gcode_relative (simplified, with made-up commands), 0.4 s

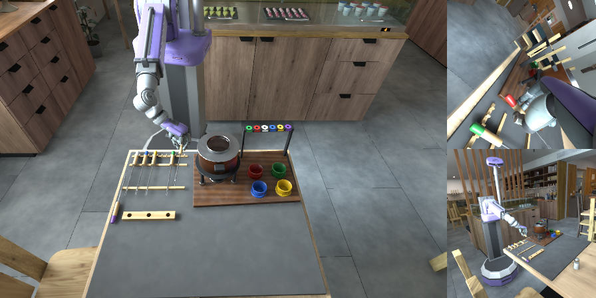R 541 232 101, 26 9 -96, -14 99 5, 9, tips 15 36 122, 24 60 122, 6 60 123, -8 29 71, -16 29 62. Base. Camera 1221 511 841, -68 -11 -72, -18 98 3

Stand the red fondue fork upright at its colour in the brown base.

G91 G1 X16.2 Y30.4 Z81.0 A7.7 B10.5 C-5.7 S0.0
